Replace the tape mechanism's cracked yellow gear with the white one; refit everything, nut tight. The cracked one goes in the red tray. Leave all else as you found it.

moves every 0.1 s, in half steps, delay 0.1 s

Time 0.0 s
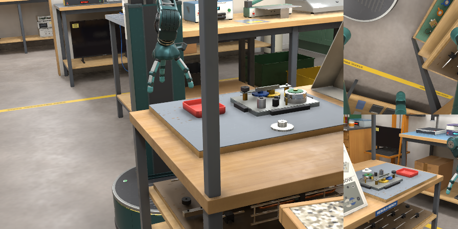C518 R491599638500600500527500404148t500416653i573542653m427542653e491516681

hold
R500500500500512500500t500506500i495497500m505497500
R500500500500530500500t500512500i490494500m510494500
R500500500500554500500t500511500i490494500m510494500
R500500500500576500500t500509500i491495500m509495500
R487490490500588500500t500506500i491495500m509495500
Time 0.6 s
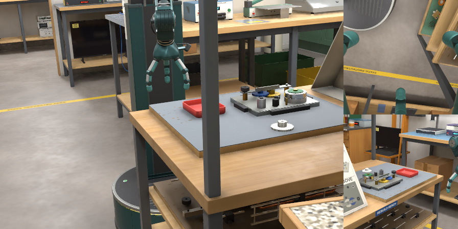C518 R491599638500600500496500400127t500428653i562536653m438536653e490516681

R466474474500590500500t500505500i491495500m509495500
R448460462499590499500t500505500i491495500m509495500
R437452453499590499500t500507500i491495500m509495500
R431448447500590500500t500508500i490494500m510494500
R431448444500590500500t500508500i490494500m510494500
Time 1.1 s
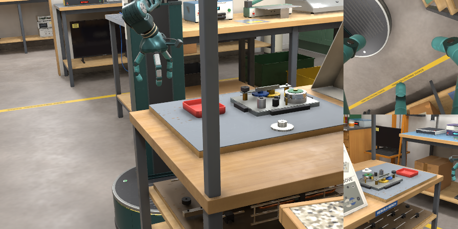C518 R479590629500600499422500438100t500438653i549528653m451528653e484515680

R431448444500590500500t500508500i490494500m510494500
R430448446500590500500t500508500i490494500m510494500
R430446446500590500500t500508500i489494500m511494500
R431446447500590500500t500510500i489494500m511494500
R435448449501590501500t500512500i489493500m511493500
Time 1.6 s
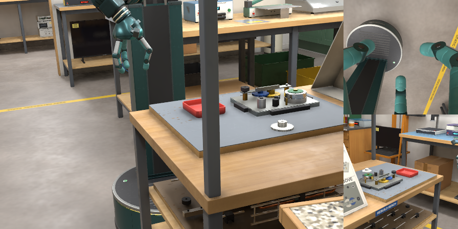C518 R459575613501600500402501519067t500451653i533519653m467519653e475513675

R441454454501590501500t500512500i495497500m505497500
R459468467499590501500t500513499i495497499m505497499
R483486486499590501500t500510499i498499499m502499499
R499498501499578501500t500510497i485491494m515491494
R503500503499560501500t500502500i499499500m501499500
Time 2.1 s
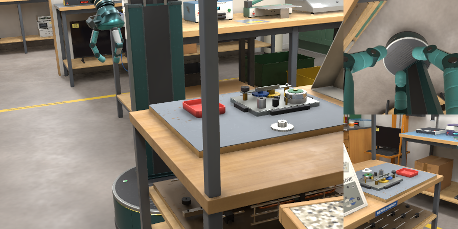C518 R448567605501600500450500587040t500469652i524514652m476514652e473512675

R504502501499536501500t500503499i497498499m503498499
R501502501501514501500t500515495i485491492m515491492
Rt500500501i504502502m496502502
Rt500502500i499499500m501499500
Rt500493503i512507505m488507505
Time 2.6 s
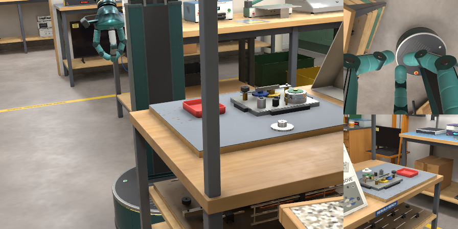C518 R448567605500600500471500596021t500478650i515508649m485508649e476514679

Ri507504502 B502500504
B507500513
Rt500499501 B515500526
R503502494500500500500 B522501540
B529501551
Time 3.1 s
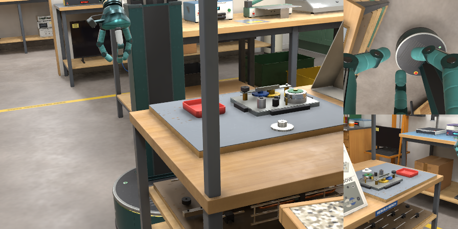C518 R456566600500600500466500594037t500473652i523513652m477513652e479514675

B534502559
B538502567
R504500499 B541503572
B542503575
B542503575
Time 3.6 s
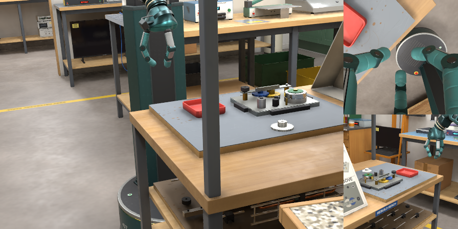C518 R495567577500600500443500583037t500473653i523513652m477513652e496514658

B541503571
B539503567
B534502559
B529502550
B523501541
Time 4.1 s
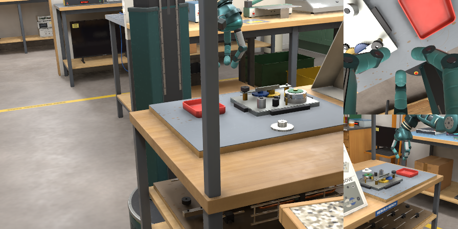C518 R539567565500600500424500565037t500473653i523513652m477513652e521514644

R495498503 B517501528
B509501515
R494498501
hold
hold
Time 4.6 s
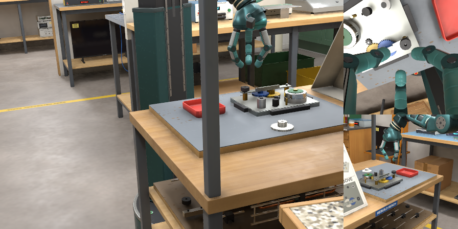C518 R551567564500600500420500560037t500473653i523513652m477513652e530514640

R500500500
hold
hold
hold
hold
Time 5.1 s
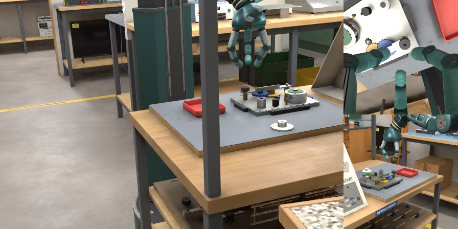C518 R551567564500600500420500560037t500473653i523513652m477513652e530514640

hold
B500500500 E494500
E474500
E444500
E410500
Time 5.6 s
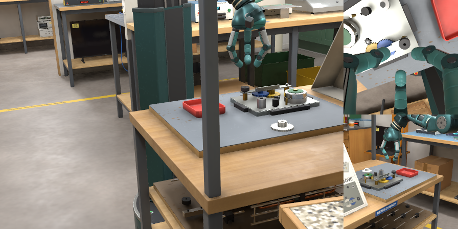C518 R551567564500600500420500560037t500473653i523513652m477513652e530514640

E382500
E365500
E359500
E367500
E387500
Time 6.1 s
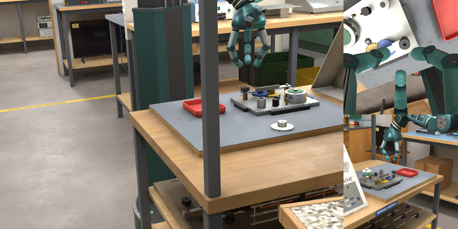C518 R551567564500600500420500560037t500473653i523513652m477513652e530514640

E418500
hold
hold
hold
hold
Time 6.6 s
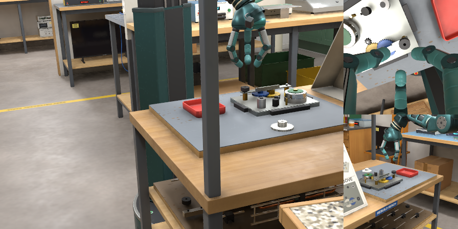C518 R551567564500600500420500560037t500473653i523513652m477513652e530514640

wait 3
R500502500
R500508500e500508500
R500512500e500514500
R500510500e500514500
hold
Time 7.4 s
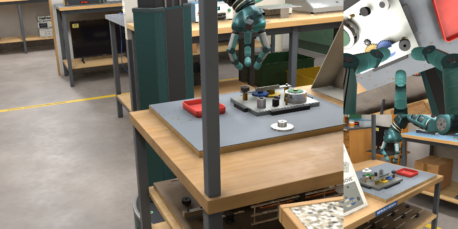C518 R551569564500600500420500560037t500473653i523513652m477513652e530516640

hold
hold
hold
R497520501500512500500
R494538504500526500500
R494546506500532500500
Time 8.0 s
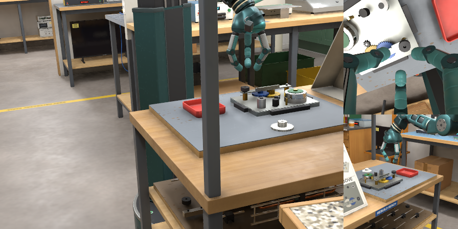C518 R551571564500600500422500563037t500473653i523513652m477513652e530517641

R494548506498534499500
R494542504498536499500
R497534503500536500500
R500524500499532502500
R500518500499528502500
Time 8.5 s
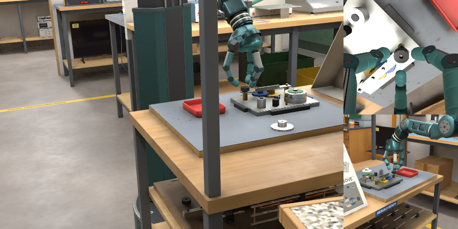C518 R549582565501600500446500584037t500473653i523513652m477513652e530518645

R500510500498518499500
hold
hold
hold
R500502500t500503500i498499500m502499500
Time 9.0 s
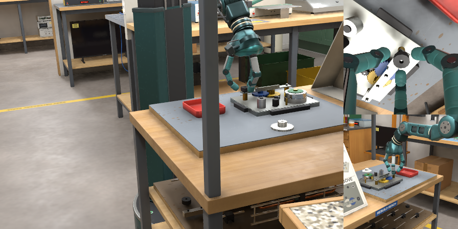C518 R549585565500600500459501591037t500473653i523513652m477513652e531518646

R500504500t500505500i496498500m504498500
R500502500500496500500t500505500m504498500
R500500500500486500500t500505500i496498500m504497500
R500500500502458501500t500505500i496498500m504497500
R500500500502428501500t500505500i496498500m504497500
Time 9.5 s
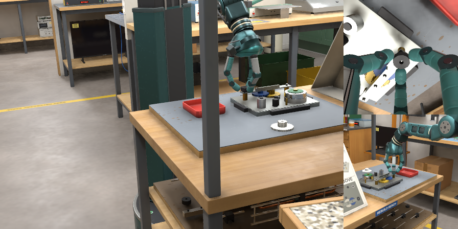C518 R549585566500600500451500587026t500480653i519511652m481511653e531518646

R500500500500410500500t500501500i496498500m505497500
R500500500500402500500t500503499i498499499m503499499
R498500499500398500500t500515492i483490490m517490490
R499500497500398500500t500527485i470483479m530483478
R501500498501396498500t500532480i464479471m536479470
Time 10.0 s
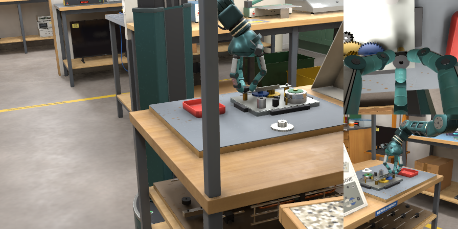C518 R549585566499600500401500517020t500482652i516509652m485509652e529515635

R501498498501396498500
R499498497500398500500t500530481
R499498497499398502500
R501498496501398503500m535480471
R501498496501398503500
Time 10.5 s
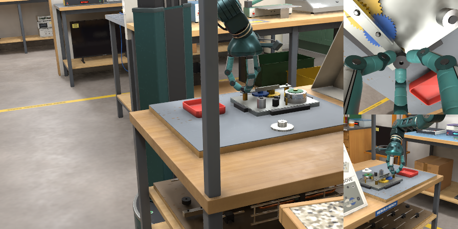C518 R549586566501600500430500428018t500483652i516509651m485509652e531505616

R501498496499396502500
R501498496499396502500
R501498496499396502500
R501498496499396502500
R503498497499396502500
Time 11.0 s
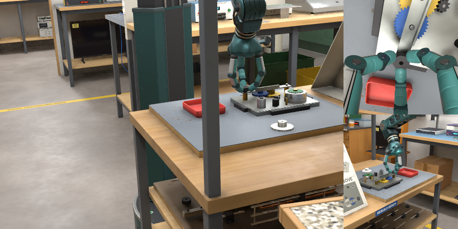C518 R549585566501600501520500402018t500483652i516509651m485509652e540490601

R503498497497396501500
R503498499497396501500
R503498499497396501500
R503500497497396501500
R503498497497396501500
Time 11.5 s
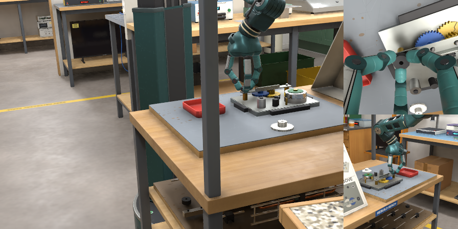C518 R549585566501600501592500461018t500483652i516509651m485509652e545501614

R503498499496396501500
R503498499496396499500
R503498499498396499500
R503498499496396501500
R502498501496396501500
